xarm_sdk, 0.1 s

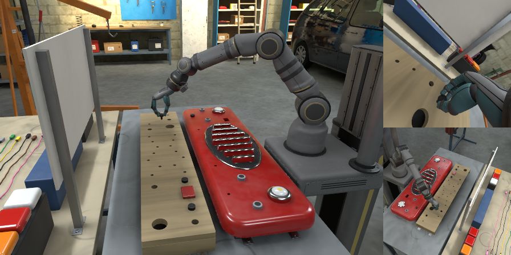R 573 -222 963, 1 -1 -100, 98 -19 1, 11, tips 12 26 105, 19 50 106, 3 50 105. Base. Camera 623 846 1374, -15 -90 -41, -99 16 0
arm.set_servo_cartesian([572.9, -222.1, 963.2, 179.6, 0.3, 79.0])
arm.set_gripper_position(119)
arm.move_thumb(12.0, 26.0, 104.6)
arm.move_index(18.7, 50.1, 105.5)
arm.move_middle(3.2, 49.6, 105.1)
base.move(0.0, 0.0, 0.0)

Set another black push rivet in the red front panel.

arm.set_servo_cartesian([513.0, -184.3, 963.3, 180.0, -0.1, 86.3])
arm.set_gripper_position(0)
arm.move_thumb(13.6, 41.2, 99.5)
arm.move_index(17.5, 39.8, 101.8)
arm.move_middle(3.5, 45.5, 103.6)
